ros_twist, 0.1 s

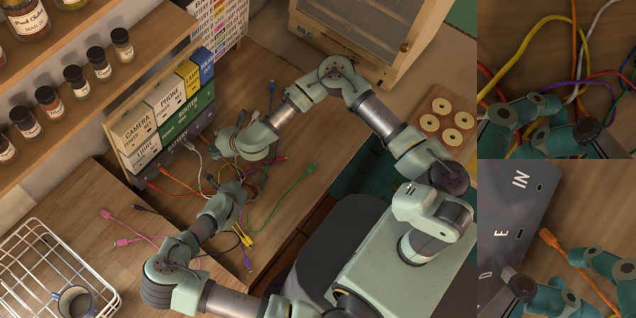R 631 -82 54, 64 -5 -76, -76 6 -64, 30, tips 0 28 102, 18 10 147, -18 11 147. L 486 -16 14, 24 -59 -77, 30 -71 64, 11, tips 0 -28 102, 6 -1 144, -6 -1 144. Base. Camera 148 435 1333, 27 -36 -89, -77 -64 2

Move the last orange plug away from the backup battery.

right_twist: {linear: {x: 0.099, y: -0.006, z: -0.044}, angular: {x: 0.00, y: 0.00, z: -0.09}}
right_gripper: {position: 0.031}
right_thumb: {thumb_x: 0.000, thumb_y: 0.000, thumb_z: 0.000}
right_index: {index_x: 0.000, index_y: 0.000, index_z: 0.000}
right_middle: {middle_x: 0.000, middle_y: 0.000, middle_z: 0.000}
left_twist: {linear: {x: 0.000, y: 0.000, z: 0.000}, angular: {x: 0.00, y: 0.00, z: 0.00}}
left_gripper: {position: 0.009}
left_thumb: {thumb_x: 0.000, thumb_y: 0.000, thumb_z: 0.000}
left_index: {index_x: 0.000, index_y: 0.000, index_z: 0.000}
left_middle: {middle_x: 0.000, middle_y: 0.000, middle_z: 0.000}
cmd_vel: {linear: {x: 0.000, y: 0.000}, angular: {z: 0.00}}
